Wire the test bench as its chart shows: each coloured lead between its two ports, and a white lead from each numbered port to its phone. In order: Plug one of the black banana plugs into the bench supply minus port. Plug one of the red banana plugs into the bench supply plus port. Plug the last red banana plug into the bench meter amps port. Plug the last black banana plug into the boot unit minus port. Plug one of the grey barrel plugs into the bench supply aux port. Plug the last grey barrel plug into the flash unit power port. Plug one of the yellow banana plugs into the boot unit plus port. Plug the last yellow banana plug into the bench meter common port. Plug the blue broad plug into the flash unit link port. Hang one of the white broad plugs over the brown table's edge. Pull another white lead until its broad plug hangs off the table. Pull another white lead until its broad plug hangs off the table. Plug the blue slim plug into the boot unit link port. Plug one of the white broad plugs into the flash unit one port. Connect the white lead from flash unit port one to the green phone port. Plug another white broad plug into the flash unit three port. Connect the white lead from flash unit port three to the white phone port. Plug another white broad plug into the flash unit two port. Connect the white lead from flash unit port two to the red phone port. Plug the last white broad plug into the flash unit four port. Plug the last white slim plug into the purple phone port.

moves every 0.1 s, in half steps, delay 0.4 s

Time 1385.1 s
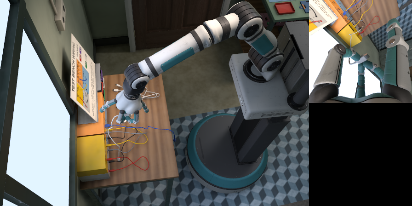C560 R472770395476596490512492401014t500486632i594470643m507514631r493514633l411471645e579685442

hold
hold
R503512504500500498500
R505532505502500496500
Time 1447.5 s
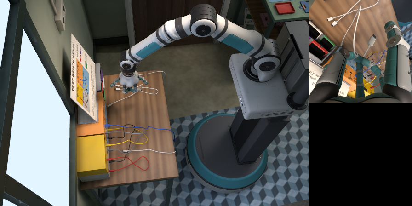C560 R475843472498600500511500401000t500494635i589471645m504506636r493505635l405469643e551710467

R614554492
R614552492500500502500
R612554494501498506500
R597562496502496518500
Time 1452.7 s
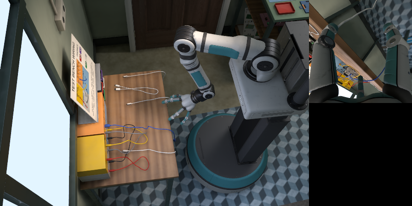C560 R532894470430571492511500401158t500410646i586472646m553573646r447573647l414472647e539756484

hold
hold
hold
hold
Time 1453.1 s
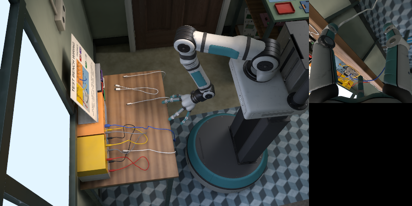C560 R532894470430571492511500401158t500410646i586472646m553573646r447573647l414472647e539756484

hold
hold
hold
R504498500
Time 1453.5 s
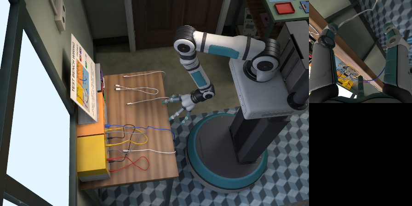C560 R532894470430571492511500401158t500410646i586472646m553573646r447573647l414472647e539756484

R512492501
R526484503
R546474504
R560468501498502498500t500502500i498501500m499498500r501499500l502501500
R561488483494506487500t500506500i494502500m497495500r503496500l505502500
R551514460489512478500t500509500i491503500m495493500r505493500l508503500
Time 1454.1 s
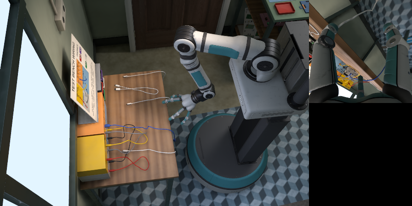C560 R533893470430571492511500401158t500410646i586472646m553573646r447573647l414472647e539755485

R537534444489516474500t500511500i490503500m494492500r506492500l509503500
R524544438491516475500t500510500i490503500m494491500r506492500l510503500
R511546441492514481500t500507500i490503500m493491500r506492500l510503500
R503542446496512487500t500505500i490503500m493491500r506491500l510503500
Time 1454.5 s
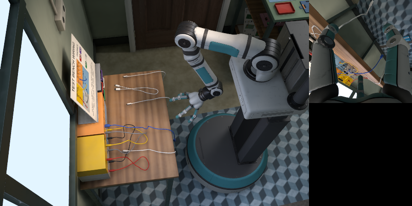C560 R546890468435575492508496400156t500414647i582473647m550569647r449570647l418473647e538754482

R492538451495510491500t500505500i489504500m493491500r506491500l510503500
R486538450494508497500t500506500i489504500m493491500r506491500l510503500
R482538451496510500500t500507500i489504500m493490500r507491500l510503500
R480534453496510501500t500508500i489504500m493490500r507491500l510503500
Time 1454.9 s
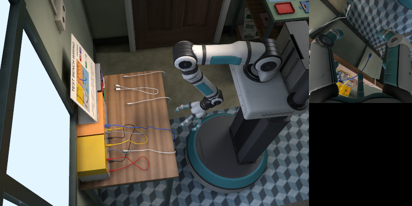C560 R551898456446584493497490401134t500425647i571477647m544560647r456561647l428477647e536757459

R482526464494508501500t500508500i488504500m493490500r507491500l510504500
R489518476496506501500t500509500i488504500m493490500r507491500l511504500
R495508489t500509500i489503500m493490500r507491500l511504500
Rt500509500i489503500m493490500r507490500l511504500
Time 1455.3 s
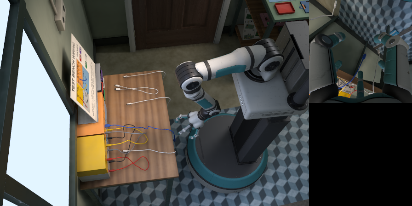C560 R547908444448585495488486402109t500433647i557482647m535548647r464549647l441481647e542763432

Rt500509500i490503500m497496500r507490500l511504500
Rt500510500i495502500m497496500r503495500l506502500
Rt500511500i496501500m498497500r503496500l506502500
Rt500511500
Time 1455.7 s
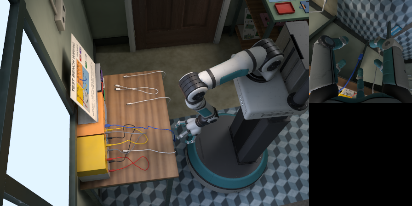C560 R545912439447585495484484403087t500442647i545485647m528538647r471540647l452485647e544765428

Rt500503499i493502499m496495499r505494498l508502498
Rt500510497i484505495m490486495r511486494l517505494
Rt500502500i501500500m500501500r500500499l500499500
Rt500505499i497501499m498497499r502497499l503501499
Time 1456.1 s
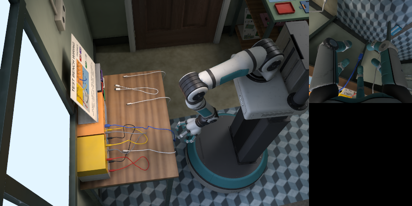C560 R545912439447585495484484403068t500454647i537488647m523532647r476532647l462488647e544764428

R500500502t500499502i509497503m505507503r494508503l491497503
Rt500499501m503504501r496505502
Rm503504501
hold
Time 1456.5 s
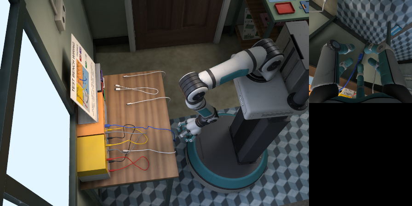C560 R545912439447585495484484403046t500464645i527491644m517523644r484523644l473491644e544764428

Ri501500500
hold
R500498502498496500500t500504500i496502500m498497500r502497500l504501500
R498498504496492500500t500505500i494502500m497496500r503496500l505502500
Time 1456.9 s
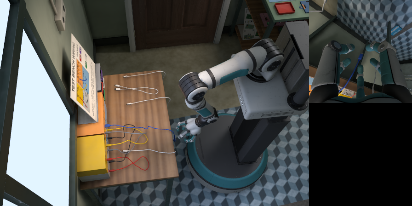C560 R545912439447585495484484403059t500462647i535488647m521530646r478530647l465488647e543765428

R495496505492482501500t500505500l505502500
R493496507488470502500t500505500i494502500m497496500r503496500l505502500
R491498509483460508500t500505500i495501500m497496500r503496500l505502500
R487498508478454513500t500504500r503496500
R489496509477452521500t500506498i491503496m495493497r505493497l509503497
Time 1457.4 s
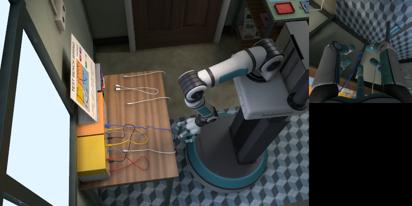C560 R544912439447585492487483402054t500465647i533489647m520528647r479529647l467489647e542764431

R489496509480452530500t500501500i499500500m500499500r501499500l501500500
R493498507484460528500i501500500m500500501
R496500503489472523500r499502501
R498500502492482513500
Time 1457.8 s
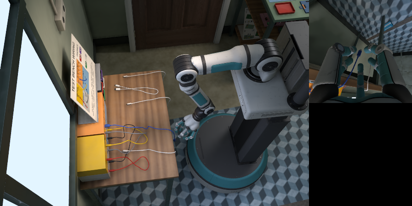C560 R542912440448580468515472405043t500471647i527491647m517524647r483524647l472491647e537767457

hold
R502498502500498502500
R502498500
hold
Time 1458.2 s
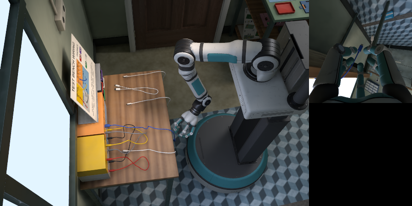C560 R540911440447564444548468418040t500472647i526491646m516523647r484523646l474492647e541775484

hold
hold
R493508493
R484516484
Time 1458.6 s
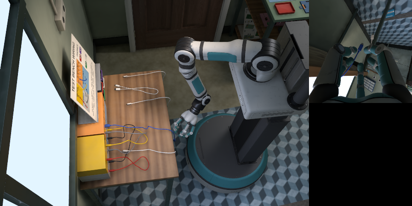C560 R540911440448563442550468420040t500472647i526491647m516523647r484523646l474492647e541775485

R479524477
R477526477502502500500
R480524479
R484518482
R491510491
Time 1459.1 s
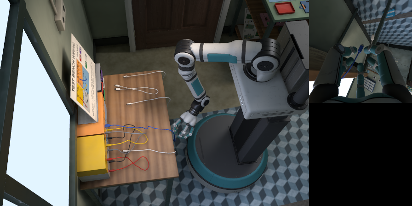C560 R537913438448562442550468420040t500472647i526491647m516523647r484523646l474492647e540778479

hold
hold
hold
hold
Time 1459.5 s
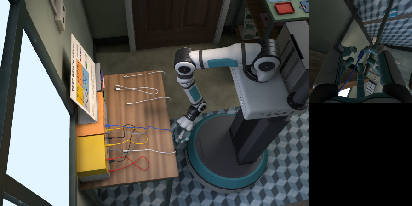C560 R533918434447563443550469419040t500472647i526491647m516523647r484523646l474492647e540781473

Rt500504500i497501500m497496499r501498500l504501500
Rt500505500i495502500m496495499r502496500l505502500
Rt500505500l505502500
Rt500505500i495502500m497496500r502496500l506502500
Rt500505500i495502500m498496500r503496500l506502500
Rt500505500i495501500m498496500l506502500
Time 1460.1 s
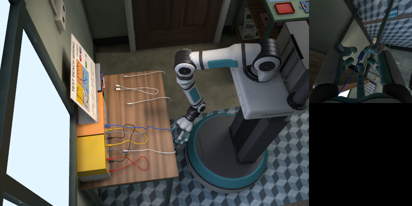C560 R533919433447563443550469419039t500473647i526491647m516522647r484522646l474492647e540781472

Rt500505500i495501500m497496500r503496500l506502499
Rt500505500i495502500m497496500r503496500l506502499
Rt500505500i495502500m497496500r503496500l506502500
Rt500505500i494502500m497496500r503496500l505501500
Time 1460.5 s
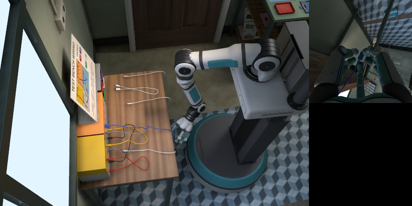C560 R533919433447563443550469419025t500480647i520494647m512516647r487517646l481494647e540781472

Rt500505500i499500499m500500499r503496500l500500499
Rt500506500r503496500
Rt500503498i492503496m496494497r503496497l508502496
Rt500507495i485505493m491487493r507491493l515504493
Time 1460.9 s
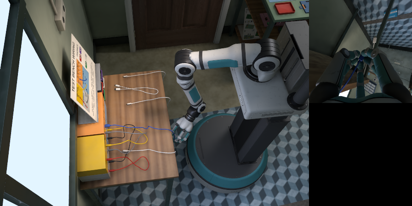C560 R533919433447563443550469419015t500486647i516495648m509513647r490513647l486496648e540781472

Rt500508493i485505492m489485491r508490491l516505492
Rr506492494l513505493
Rr505493495
Rt500509495i488504493l512505493
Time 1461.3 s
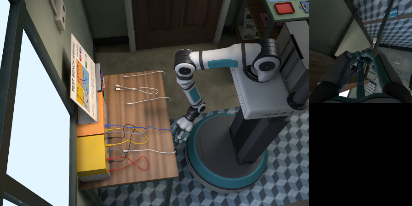C560 R533919433447563443550469419012t500490648i514495647m510514647r492511647l486496647e540781472

Rm491486491
Ri487504492m491486490l513506492
Rm491485490
R502490500498504498500t500510495i487505492l514506492
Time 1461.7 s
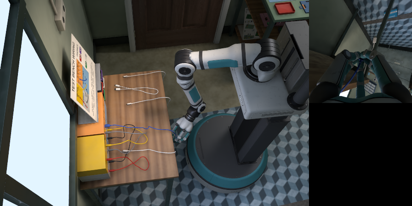C560 R533919433447563443550469419009t500489646i510497646m508512647r493509645l489496646e540781472

R504476500495508493500t500510494i486505491r506492495l514506491
R508450501490514485500m490484489l515506491
R512420501485522476500
R516396502482530469500t501511493i484506489m489483488r506491493l516507489
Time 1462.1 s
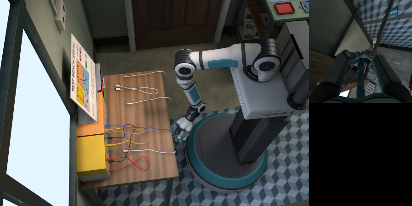C560 R533919433447563443550469419008t500489646i510496646m508512647r493509645l489496646e540781472

R518382502478534467500t500512493i483505489m488484488r508488490l518506488
R503382504472544464500
R479396509465560461500r508488491
R452422514457572460500
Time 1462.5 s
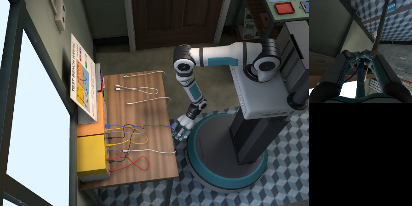C560 R535905433449566445532456416008t500490646i510497646m509511647r494509645l490497646e537764471

R429454519452576464500
R417474522450578468500
R413480521445578469500
R415480522443578471500
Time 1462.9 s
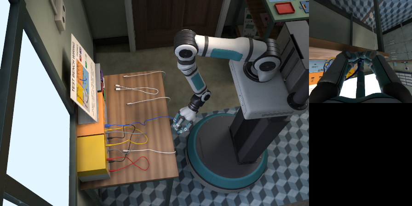C560 R534884435448569449493437422008t500490646i510497646m508512647r494509644l490496646e538744469

R415480522441576472500
R417482522439574474500
R417482522436574476500
R417482522432572479500
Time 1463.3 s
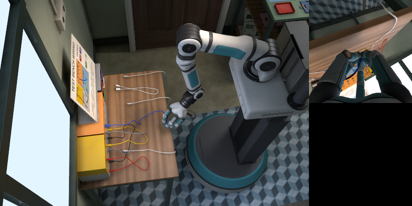C560 R514876439437566458437426479008t500490646i510497646m508512647r494509644l490496646e540734466

R417482522430570481500
R419482522430568483500
R419482520427568485500
R419484520425566487500
